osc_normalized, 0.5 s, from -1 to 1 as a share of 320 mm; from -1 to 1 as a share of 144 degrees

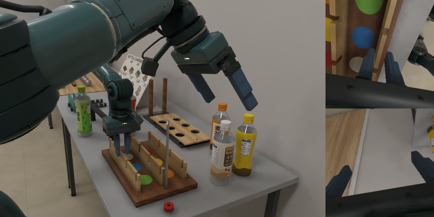R 503 -392 1117, 54 -19 -82, 5 98 -19, 110. L 433 0 832, 0 0 -100, -100 -2 0, 20. Base. Camera 178 -758 1262, 44 83 -33, 89 -46 2

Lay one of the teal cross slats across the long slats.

[0.000, 0.000, 0.000, 0.000, 0.000, 0.000, -1.00, -0.110, 0.227, 0.081, -0.010, -0.003, 0.135, 0.69, 0.000, 0.000, 0.000]
